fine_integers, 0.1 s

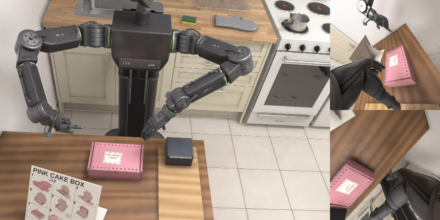R 466 -251 1028, -18 88 -44, -39 -48 -79, 61, tips 13 -10 103, 13 89 104, 5 37 63, -9 34 55, -18 33 49. L 452 74 1025, 0 0 -100, -44 90 0, 81, tips 13 10 103, 18 -89 104, 3 -90 105, -10 -90 102, -23 -87 86. Base. Camera 1398 -12 2148, -69 9 -72, 2 99 10
46561,-25121,102792,-20353,3026,4315,6052,1252,-1008,10285,1273,8939,10366,504,3669,6254,-875,3364,5542,-1829,3335,4939,45246,7412,102507,-7085,30572,2,8060,1251,1014,10332,1817,-8910,10378,325,-8981,10502,-1038,-9007,10221,-2311,-8667,8641,0,0,0

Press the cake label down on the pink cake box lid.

46683,-25151,102725,-20352,3028,4318,6080,1258,-1008,10279,1280,8933,10371,468,3674,6189,-880,3356,5541,-1810,3338,4935,45174,7574,102482,-7258,30567,72,8060,1255,1038,10324,1812,-8924,10371,332,-8974,10579,-1030,-9046,10217,-2331,-8822,8605,-5,5,4
